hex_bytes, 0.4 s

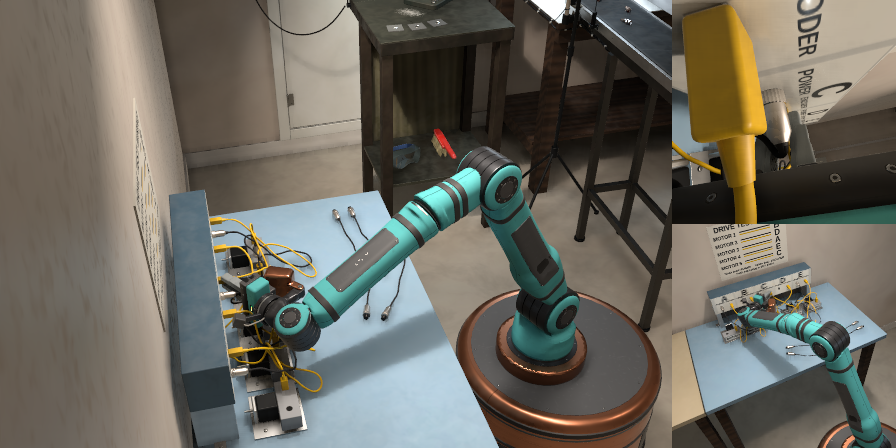R -294 1133 1335, -74 -1 68, 1 -100 -1, 12. Base. Camera 1283, -2 59 81, 100 4 0

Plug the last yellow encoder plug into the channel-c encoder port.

7B77F87BD8078027EEFFF804800800
